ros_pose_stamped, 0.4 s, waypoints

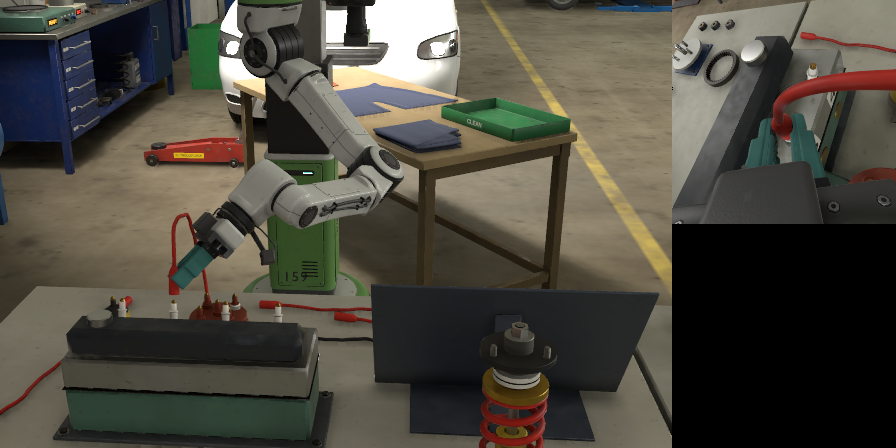R 895 -75 987, 54 -62 -57, -83 -48 -27, 17. Base. Camera 2138 318 1578, -93 -9 -36, -10 100 -1
pose: {position: {x: 0.8946, y: -0.0755, z: 0.9874}, orientation: {x: 0.736, y: -0.493, z: 0.448, w: 0.119}}
gripper: {position: 0.0166}
base: {forward: 0.0000, left: 0.0000, turn_left: 0.000}

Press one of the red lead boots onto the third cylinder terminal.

pose: {position: {x: 0.8973, y: -0.0744, z: 0.9769}, orientation: {x: 0.736, y: -0.494, z: 0.448, w: 0.119}}
gripper: {position: 0.0000}
